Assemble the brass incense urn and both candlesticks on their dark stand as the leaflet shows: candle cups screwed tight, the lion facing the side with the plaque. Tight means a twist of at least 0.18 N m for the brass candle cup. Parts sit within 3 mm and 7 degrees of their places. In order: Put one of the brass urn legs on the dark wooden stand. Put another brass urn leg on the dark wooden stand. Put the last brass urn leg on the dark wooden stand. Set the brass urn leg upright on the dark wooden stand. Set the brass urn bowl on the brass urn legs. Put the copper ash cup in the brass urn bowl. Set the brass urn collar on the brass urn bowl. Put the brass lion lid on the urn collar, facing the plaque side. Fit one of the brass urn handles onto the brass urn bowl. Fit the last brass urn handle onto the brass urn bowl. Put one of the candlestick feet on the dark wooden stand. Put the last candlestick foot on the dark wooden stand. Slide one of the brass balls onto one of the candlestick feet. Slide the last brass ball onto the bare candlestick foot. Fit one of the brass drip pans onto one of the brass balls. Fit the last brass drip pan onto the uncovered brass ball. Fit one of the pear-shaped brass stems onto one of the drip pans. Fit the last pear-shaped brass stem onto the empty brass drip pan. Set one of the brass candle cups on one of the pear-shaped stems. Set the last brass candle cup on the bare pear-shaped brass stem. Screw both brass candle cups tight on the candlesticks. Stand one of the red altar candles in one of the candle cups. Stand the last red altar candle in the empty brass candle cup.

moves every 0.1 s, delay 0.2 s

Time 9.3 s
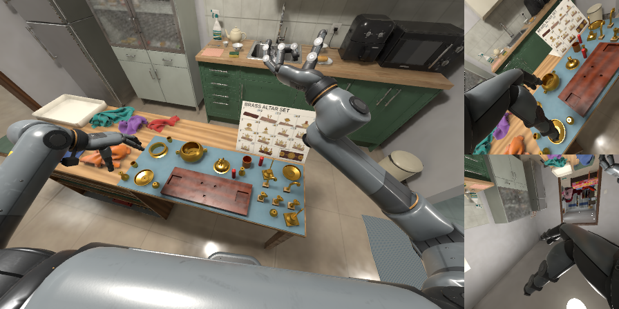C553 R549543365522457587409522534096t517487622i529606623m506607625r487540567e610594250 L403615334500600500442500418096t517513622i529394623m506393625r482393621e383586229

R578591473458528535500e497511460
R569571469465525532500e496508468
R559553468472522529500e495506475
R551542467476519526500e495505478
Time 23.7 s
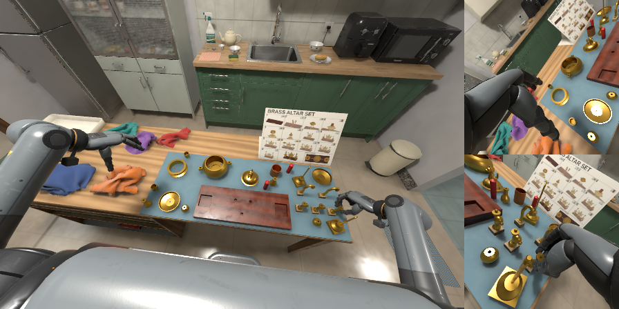C553 R621671307480598496479500598012t517531623i525560624m506558624r487541565e593610211 L403615334500600500442500418096t517513622i529394623m506393625r482393621e382586229

R500493500t501508498m500495498r500500497
Rt501510497i499492497r500500497
R500499500t502512496m500496498r500500497
Rt502514496i499491497m500495498
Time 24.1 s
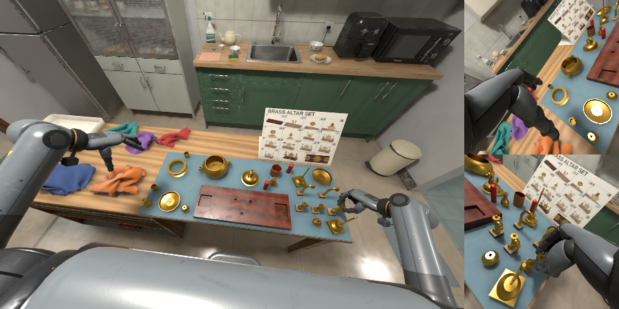C553 R621667307480598496479500598010t517531623i525559624m506557624r487541561e593610211 L403615334500600500442500418096t517513622i529394623m506393625r482393621e382586229

Rt502515495m500494497r500501497
hold
R500498500t502516495i499489496m500493497
R500490500500499499500r500501499e499500500
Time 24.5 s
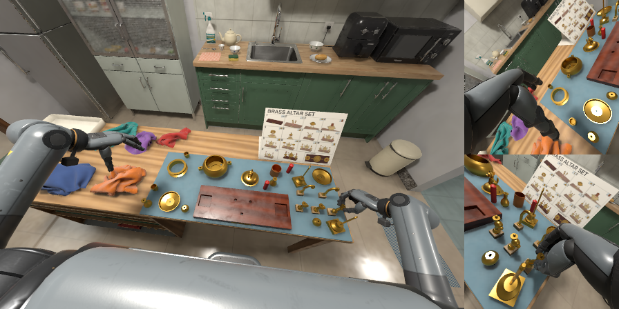C553 R621667307480598496479500598009t517532623i525559624m506557624r487542558e593610211 L403615334500600500442500418096t517513622i529394623m506393625r482393621e382586229

R499479500500497499500
R494465501500496498500
R488454502501494498500
R475456503501493498500
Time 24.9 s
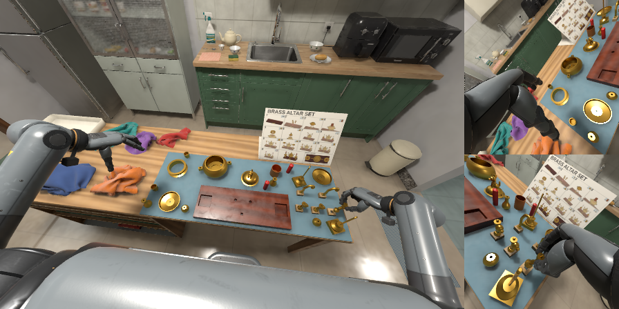C553 R619656307483598495474500597009t517532623i525558624m506556624r486543557e594609209 L403615334500600500442500418096t517513622i529394623m506393625r482393621e382586229

R463464504500493497500
R451479505500493497500
R443494506501492498500
R440505507501492498500
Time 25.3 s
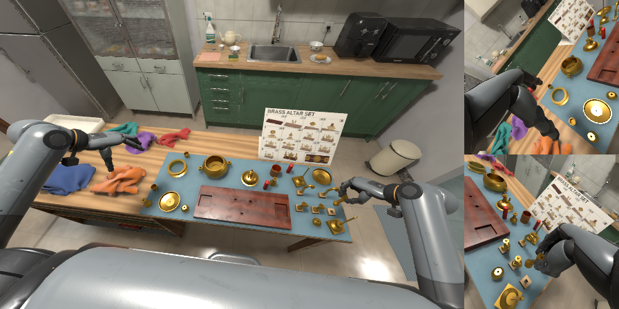C553 R602644309488599495464501593009t517532623i525558624m506556624r486543557e595607206 L403615334500600500442500418096t517513622i529394623m506393625r482393621e383586229

R440510507501493498500e485510501
R440513507501493498500e484511503
R439513507502492498500e485511506
R439513507502492498500e485511508
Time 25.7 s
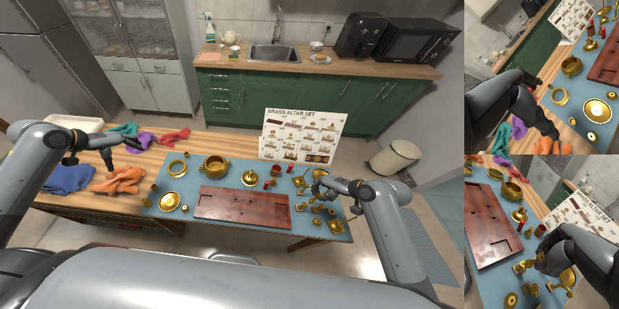C553 R576648312492600495453501588009t517532623i525558624m506556624r486543557e589611206 L403615334500600500442500418096t517513622i529394623m506393625r482393621e382586229

R440513507502493497500e484511510
R440513506502493497500e483511512
R440513506502493498500e481511514
R442514506501493498500e480510515
